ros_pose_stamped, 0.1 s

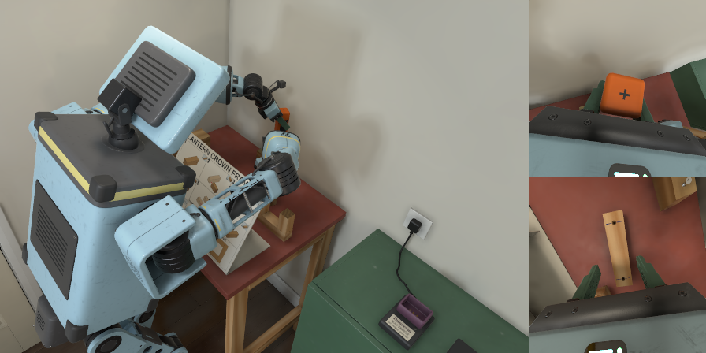R 593 2 88, 3 23 -97, 99 -17 -1, 64. L 740 73 247, 57 -30 -77, -46 -89 0, 42. Base. Camera -239 -782 1072, 55 52 -65, 73 -67 8
right_pose: {position: {x: 0.5929, y: 0.0017, z: 0.0876}, orientation: {x: -0.760, y: -0.639, z: -0.085, w: 0.077}}
right_gripper: {position: 0.0643}
left_pose: {position: {x: 0.7402, y: 0.0732, z: 0.2465}, orientation: {x: 0.913, y: -0.223, z: 0.331, w: 0.082}}
left_gripper: {position: 0.0417}
base: {forward: 0.0000, left: 0.0000, turn_left: 0.000}

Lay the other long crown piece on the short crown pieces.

right_pose: {position: {x: 0.5956, y: 0.0039, z: 0.0804}, orientation: {x: -0.775, y: -0.619, z: -0.098, w: 0.081}}
left_pose: {position: {x: 0.7400, y: 0.0734, z: 0.2474}, orientation: {x: 0.913, y: -0.223, z: 0.332, w: 0.082}}
left_gripper: {position: 0.0318}
